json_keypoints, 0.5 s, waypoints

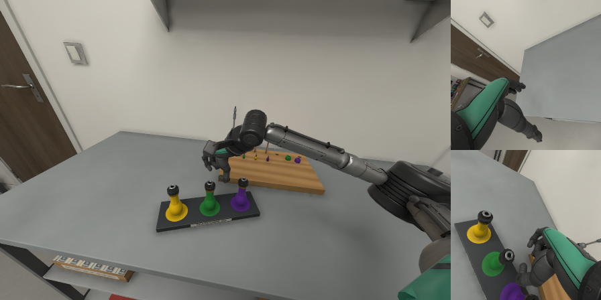R 502 -145 119, 0 0 -100, 93 37 0, 24, tips 16 20 106, 16 73 108, 6 43 74, -10 40 65, -21 39 59. L 506 329 287, 0 0 -100, -100 0 0, 96, tips 15 12 123, 21 -106 124, 4 -106 125, -13 -107 122, -28 -104 102. Base. Head -20 23. Camera 154 -32 435, 80 -32 -51, -35 -94 5
{"right": {"points": [502.1, -145.1, 239.2, 481.9, -152.6, 119.1, 522.4, -136.6, 119.2], "thumb": [16.4, 19.7, 106.4], "index": [16.5, 73.4, 107.5], "middle": [6.4, 43.2, 73.8], "ring": [-9.7, 40.0, 65.3], "little": [-21.4, 38.8, 58.8]}, "left": {"points": [506.4, 329.5, 407.5, 448.4, 329.4, 287.5, 564.4, 329.4, 287.5], "thumb": [15.1, 12.0, 123.1], "index": [21.1, -105.7, 124.2], "middle": [4.0, -106.2, 125.3], "ring": [-12.5, -106.9, 121.5], "little": [-28.1, -104.4, 102.2]}, "base": [0.0, 0.0, 0.000], "head": [-0.357, 0.401]}

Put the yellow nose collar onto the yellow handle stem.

{"right": {"points": [594.2, -218.0, 179.1, 575.4, -227.9, 59.0, 613.8, -207.2, 59.2], "index": [16.2, 73.4, 107.5], "middle": [6.5, 43.3, 73.3], "ring": [-9.7, 40.0, 66.0], "little": [-21.3, 38.8, 59.1]}, "left": {"points": [506.8, 329.2, 407.4, 448.8, 329.2, 287.4, 564.8, 329.2, 287.3]}, "base": [-0.1, 0.0, 0.000]}
